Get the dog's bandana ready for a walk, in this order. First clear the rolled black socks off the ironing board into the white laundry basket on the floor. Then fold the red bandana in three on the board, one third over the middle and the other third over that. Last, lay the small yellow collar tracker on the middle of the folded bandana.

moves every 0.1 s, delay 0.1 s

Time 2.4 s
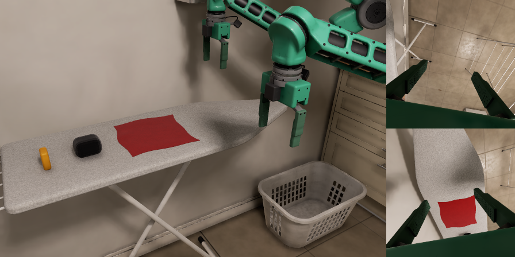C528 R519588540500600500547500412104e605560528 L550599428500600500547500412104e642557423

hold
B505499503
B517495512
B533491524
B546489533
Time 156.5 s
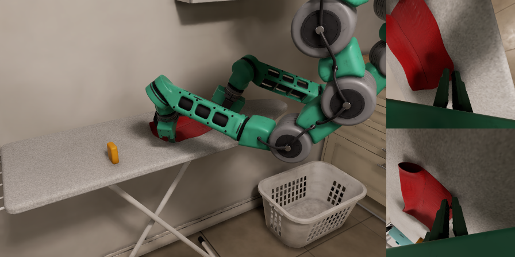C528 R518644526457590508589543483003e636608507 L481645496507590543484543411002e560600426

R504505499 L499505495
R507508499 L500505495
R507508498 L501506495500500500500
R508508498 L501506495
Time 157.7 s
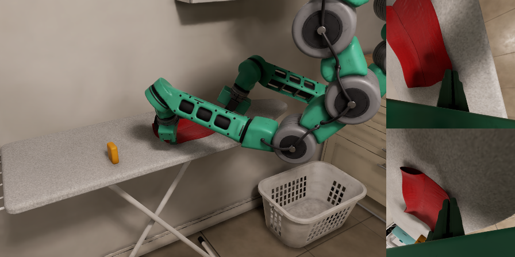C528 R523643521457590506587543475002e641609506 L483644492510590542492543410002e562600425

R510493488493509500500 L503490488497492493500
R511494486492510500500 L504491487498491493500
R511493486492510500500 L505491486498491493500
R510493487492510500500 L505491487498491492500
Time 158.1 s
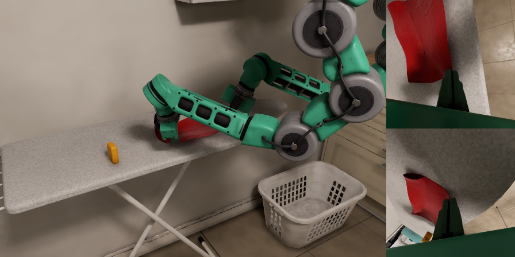C528 R527640516456590502582541461002e645609505 L485640487514590541505541409002e562598425

R509493487492509500500 L504490488497491492500
R508493488493509500500 L503491489497491493500
R508493489493510499500 L503491490497491493500
R506492491493510500500 L502492492497491493500
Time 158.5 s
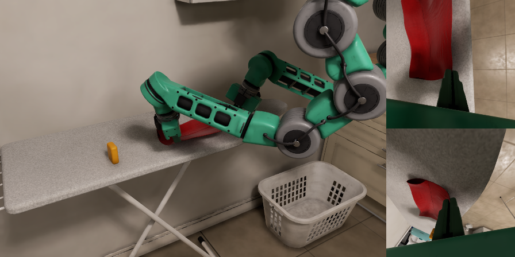C528 R529637511455589498576537447002e647609505 L487637483519590540519537409002e562595425

R505492492492510500500 L501491493497491493500
R505492493492510500500 L501490494498491494500e498496500
R505492493493510499500 L502491493498491494500e499497500
R505492493493509499500 L502492494498491494500
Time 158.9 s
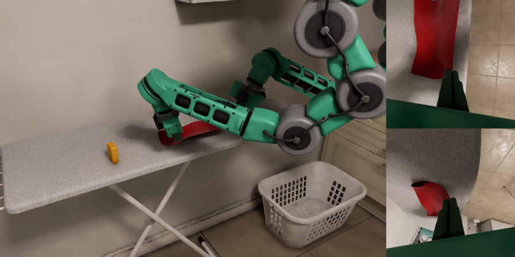C528 R531634508454589495568532434002e648609504 L488634481523589540532532411002e562594425

R504493494494508500500 L501492495497492494500
R502496497496506500500
L499497498
hold
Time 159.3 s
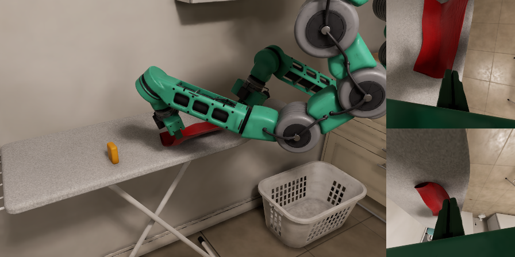C528 R531632507454588494563528427002e649609504 L488632480525588540540528413002e561592425

R501500500
hold
R501500500
R499499501498502498500 L496496502497499499500
R496497503496505497500 L493492505495499497500
R494495505494507496500 L489488508493500496500
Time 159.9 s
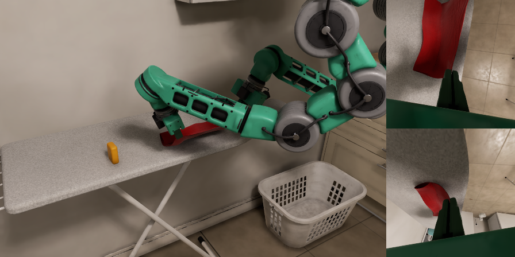C528 R531631507455589493561525425002e647609505 L488631481526589537541525412002e559591426

R494495506493507496500 L489487509492500495500
R495496506493507495500 L490489509491499496500
R495497506493507495500 L492492508491498496500
R495497506493507494500 L492495508491497497500
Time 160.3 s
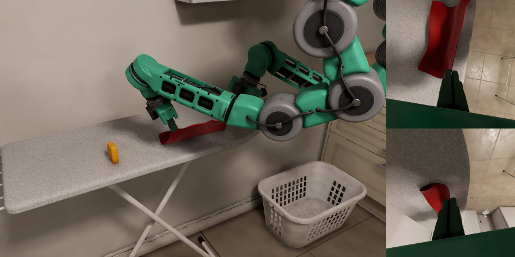C528 R529630509459590489555515418002e642608505 L484627484532591528543513410002e550585430

R496498507493506494500 L493497508491496497500
R496498507493506494500 L493498509491495497500
R496499508492506494500 L494499508491496497500
R497500507492505493500 L494499508491496498500
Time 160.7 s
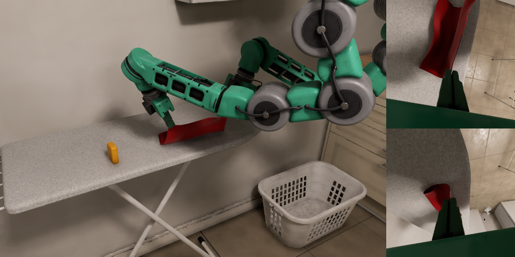C528 R527629511464592483549503413002e636607507 L482627487535592519548500412002e544581434

R497501508492505493500 L494500508491496498500
R497501508493505493500 L495501508491496498500
R497501508493505492500 L495502507491496498500
R497502507493504492500 L495502507491496498500
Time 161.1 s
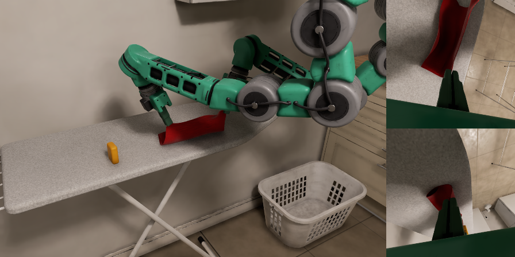C528 R526629514471593476543490410002e630605509 L480627490537592511552489415002e539577438

R497502507493504492500 L494503507491496498500
R497503507493504492500 L494503507491497498500
R497503507493504492500e490497505 L495503507491497499500e487487512
R497503507493504492500 L495503507491497499500
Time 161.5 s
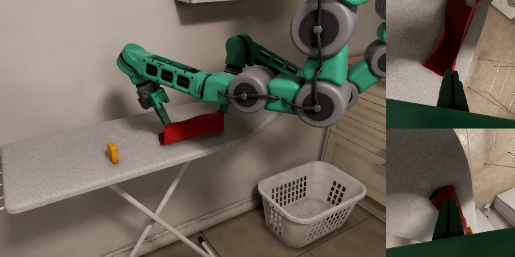C528 R524630516479592468537477410002e624603512 L478628493539592501555477420002e534573443

R498503507493504492500 L496504507491497498500
R498504507493503492500 L496505506491497498500
R498505507493503492500 L495505506491497498500
R497505506493503493500 L495505506491497498500
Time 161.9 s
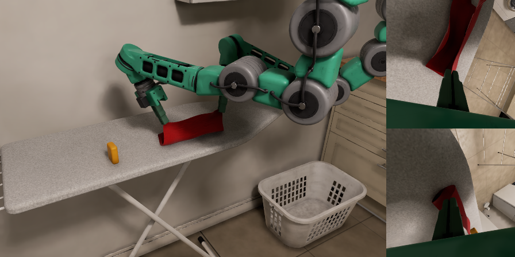C528 R523632519486591460530465411002e618601515 L477630496542590493558467426002e529568448

R497505506492503493500 L496506506491497497500
R498505506492503493500 L496506506491497497500
R498506506492503493500 L496506505491497497500
R498506505492503493500 L496506505492497497500
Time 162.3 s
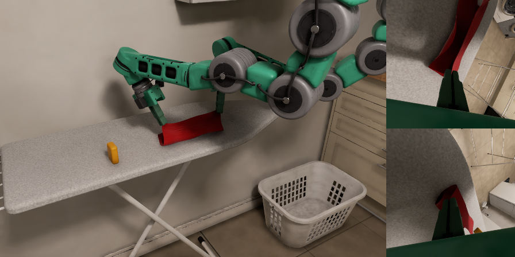C528 R522633521492587451523454414002e614599519 L476632498547587484559456433002e523564454

R498507505492503493500 L496507505492498497500
R498506505492503494500 L496508505492498497500
R499507504492503494500 L497508505492498497500
R499507504492502495500 L497509504493498497500
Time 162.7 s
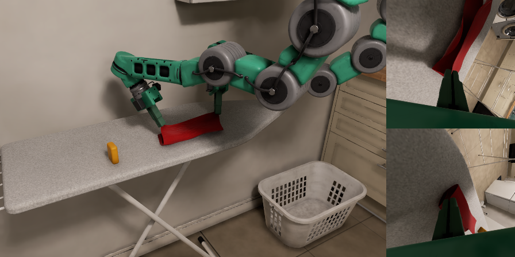C528 R521636523496582442516443419002e610596522 L475635500551583476559446440002e516563460

R499507503493502495500e494495505 L497509503493498497500e486501513
R499506503493502495500 L497509503494498497500
R499506502493502495500 L498509503494499497500
R499504502 L499506502496499498500
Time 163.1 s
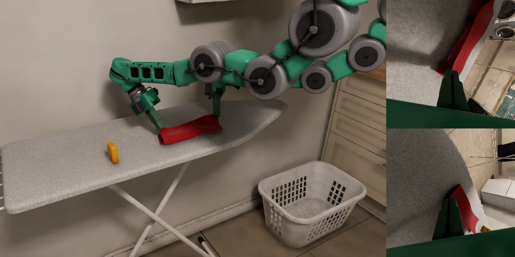C528 R521638523499576435510435425002e607594525 L474638501555578471558439446002e511562465

hold
L500501500
L500501499
hold
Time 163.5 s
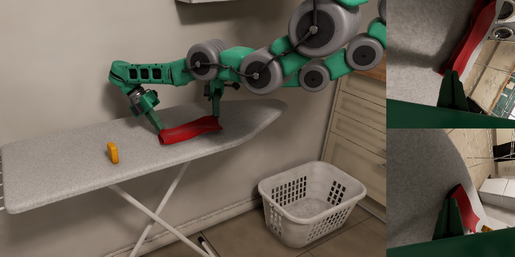C528 R521639524500575433509434426002e606594525 L474639502556577470558437447002e510562466

hold
hold
R501501500499500500518 L500500500499501500518
hold
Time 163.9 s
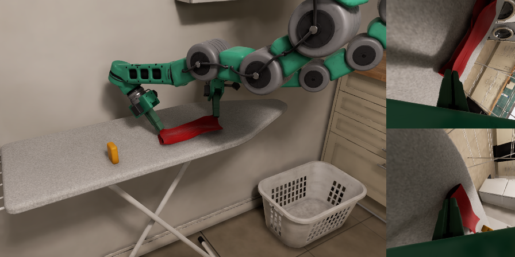C528 R521639524500574433509434426002e606594525 L474639502556577470558437447002e510562466

hold
hold
hold
hold
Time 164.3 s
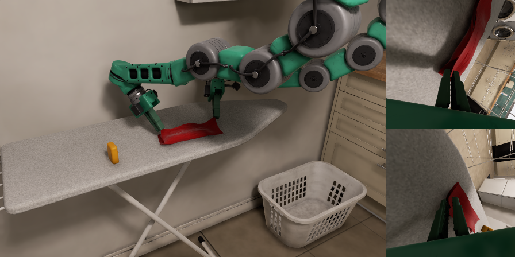C528 R521639524500574433509433426019e607594526 L474639502556577469557437447013e510562466

hold
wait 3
R500500501 L499500500
R500499502 L498500501
R500498504 L497498502
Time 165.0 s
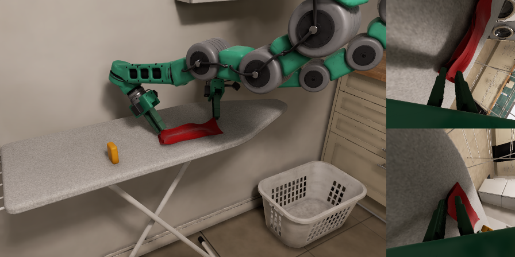C528 R521639524500574433509433426020e606594526 L474639502556577469557437447020e509562467

R500493510 L492493504
R501488516501500500520 L487489506501500501540
R503485518504499500500 L484486505502501502540
R507485517507497501500 L484485501503502504540
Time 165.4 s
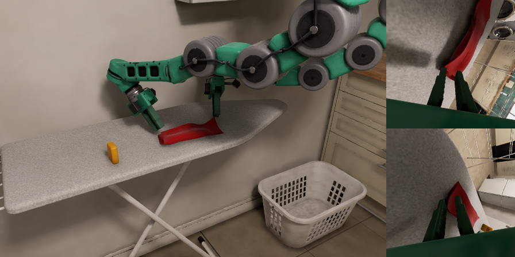C528 R521636528500575433509434426020e606592528 L470636503555577469558438447020e507559468

R512487513511495503500 L487486494504504507540
R515488510513494504500 L489488489506506510540
R516488509515494504500 L490488486507507511540
R516489508515494503500 L490488485507506511540
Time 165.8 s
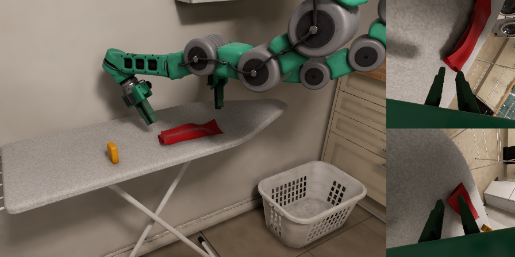C528 R526631533500583445516446418039e610592525 L465631501546584472560447440032e512562463

R515489509515494504500 L488487485507506511533
R515489508514493504500e510501493 L487488484507506511500e520516480
R517490507514493504500 L486489482507507511500
R517490506514494504500 L483490479508507511500
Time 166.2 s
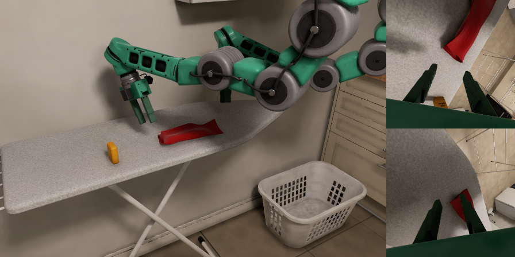C528 R532626536500592462526463411040e615592521 L461627495531592477561462431068e520568455

R518489505514494505500 L477492474508506511500
R519489504514494505500 L474495468508506510500
R519489503514493505500 L470498465508505510500
R518489502514493505500 L469499463508505509500
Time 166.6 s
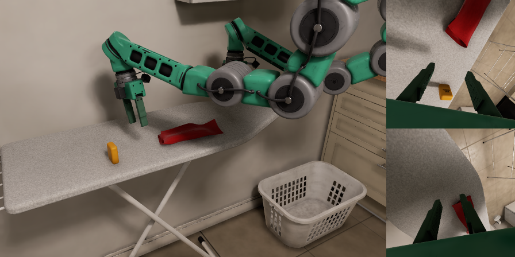C528 R539622538496598480535483408040e624594516 L452624485516598486559479422070e523577447

R519490502514493505500 L470500464508505509500
R518490502514494505500 L470499465508505509500
R517490502512494505500 L474500469507505508500
R514491502510495504500 L479500475506504506500
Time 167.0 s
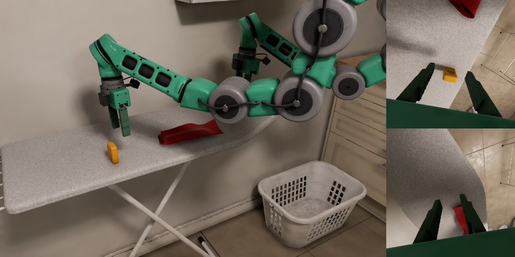C528 R546618539490599498543502410040e633597511 L440623472504600496556495417070e523584440

R508494502506497502500 L487500486
R503498501
hold
R500500500500500500500
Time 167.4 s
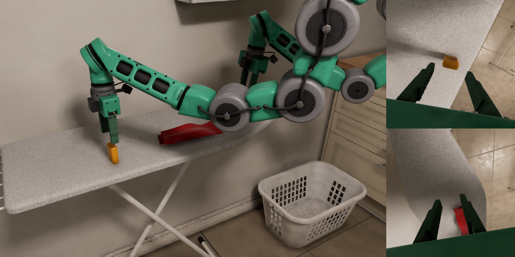C528 R549616539487599504546510412040e636597509 L435623467500600500553500415070e522585438

hold
R500500500
hold
L500502500
L500514500
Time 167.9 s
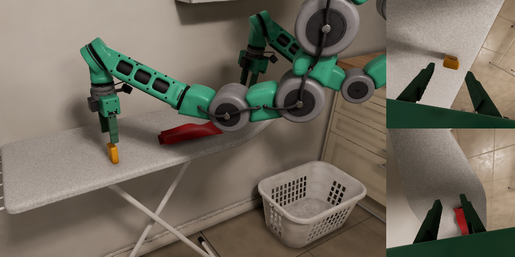C528 R549616539487599504546510412040e636597509 L436624467500600500553500415070e522585438

L501527500
L502536500500501500500
L501534500
L500529500
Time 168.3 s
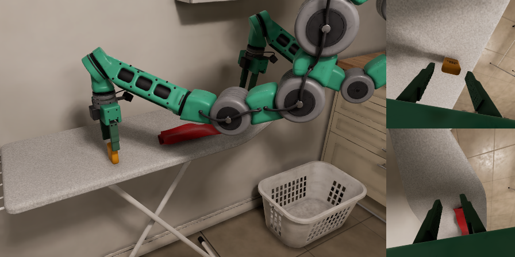C528 R549616539487599504546510412040e636597509 L436633467500600500553500415070e524589437

L499522500
L500513500
L500506500
hold
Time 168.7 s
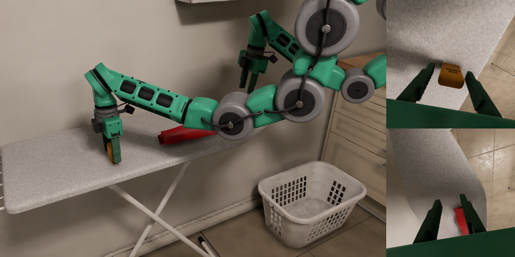C528 R549616539487599504546510412040e636597509 L436641467500600500553500415070e525591437

L500499501500500500466
hold
L500500500
hold
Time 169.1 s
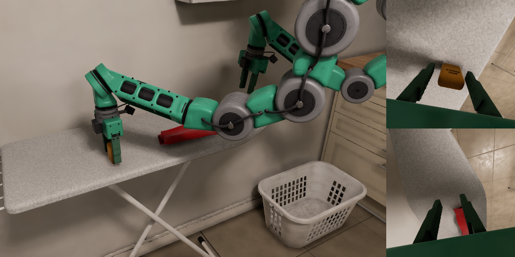C528 R549616539487599504546510412040e636597509 L436641467500600500553500415068e525591437

hold
hold
hold
hold
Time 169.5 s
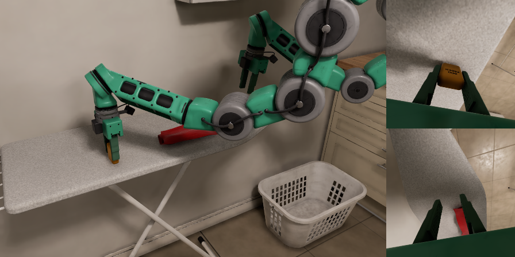C528 R549616539487599504546510412040e636597509 L436641467500600500553500415044e525591437

hold
hold
L500500500500500500490
hold
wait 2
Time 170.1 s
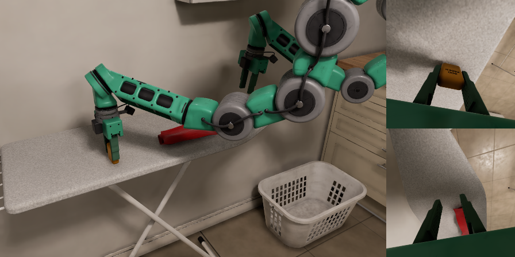C528 R549616539487599504546510412040e636597509 L436641467500600500553500415043e525591437

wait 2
L501485501
L503471502
L512463509
L525470517
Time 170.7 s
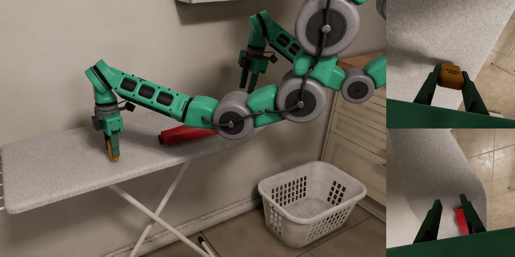C528 R549616539487599504546510412040e636597509 L436634467499600500553500415043e525588437

L540481527500501500500
L548492532e531507503
L553499535500502499500e532509502
L554500536e530509501
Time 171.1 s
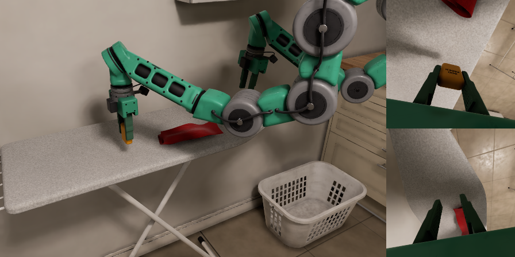C528 R549616539487599504546510412040e636597509 L451628477499600500552501415043e536590438

L554499537e529506500
Re501501500 L553500537500501499500e527502499
Re500502500 L553500537e525500498
L554501537500502499500
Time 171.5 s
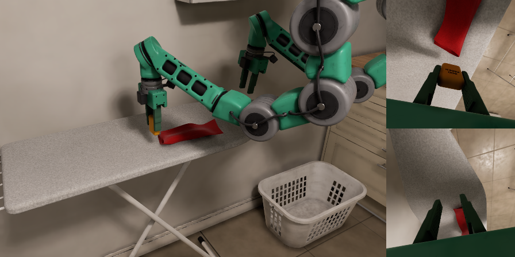C528 R549616539487599504546510412040e636597509 L472627491499600500550500414043e547592438

L554500537
L552500535
L541503528
L530507520501501499500
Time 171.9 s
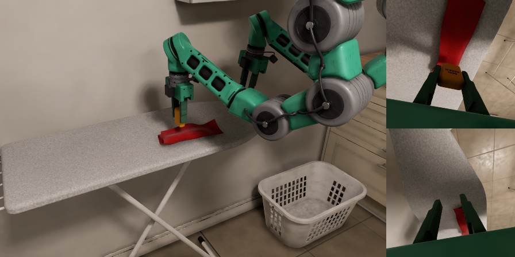C528 R549616539487599504546510412040e636597509 L492627504499600500549500413043e553591437

L516507511
hold
L500500501500500500500
hold
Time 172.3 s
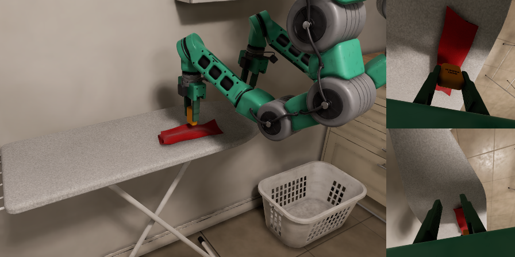C528 R549616539487599504546510412040e636598509 L498629508500600500548500412043e555592437

hold
L499508500
L498515500
L498518500
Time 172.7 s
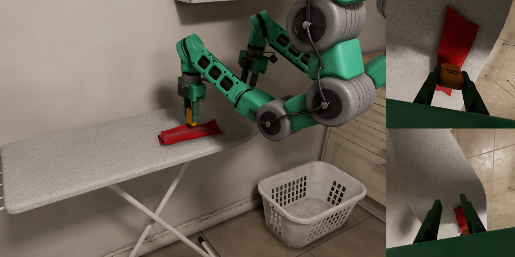C528 R549616539487599504546510412040e636598509 L497632508500600500548500412043e555592437

L498513501
L499511500e501508499
L500510500
L500511500
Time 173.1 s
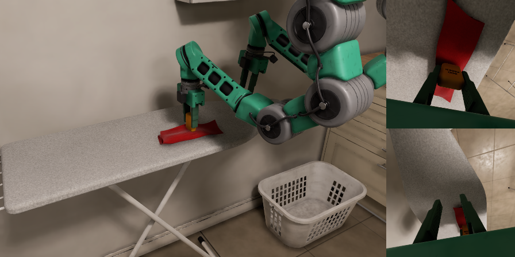C528 R549616539487599504546510412040e636598510 L497637508500600500548500412043e555595436

L500509501
hold
hold
L500500500
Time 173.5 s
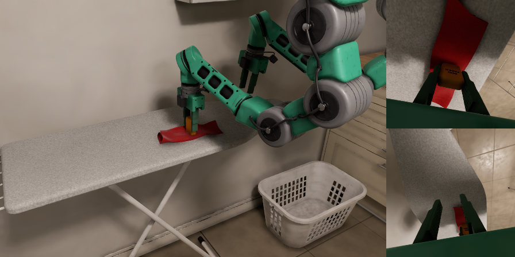C528 R549616539487599504546510412040e636598510 L497639508500600500548500412043e555596436

hold
hold
hold
L500501500500500500517
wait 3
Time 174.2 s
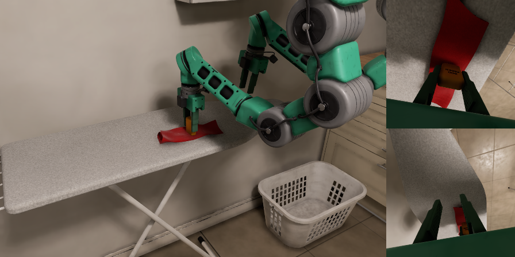C528 R549616539487599504546510412040e636598510 L497639508500600500548500412048e555596436

hold
hold
L500498500
L500488499
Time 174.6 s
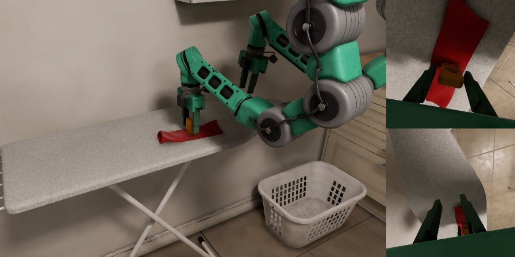C528 R549616539487599504546510412040e636598510 L497639508500600500548500412060e555596436

L500476500
L500466500
L500464500
L498463497503500502500
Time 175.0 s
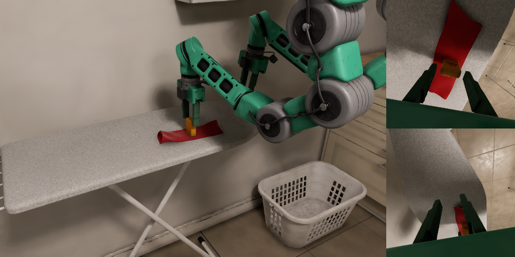C528 R549616539487599504546510412040e636598510 L497628508500600500548500412060e554592437

L495463494506500504500
L493464491510500506500
L491466489512500507500
L491469490512500507500
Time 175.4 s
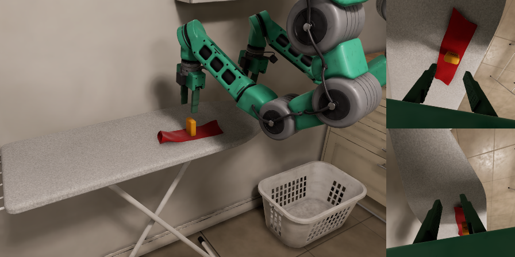C528 R549616539487599504546510412040e636598510 L494614505493599512548514413060e557590433

L492474491511500506500
L495484495
L498494498
hold
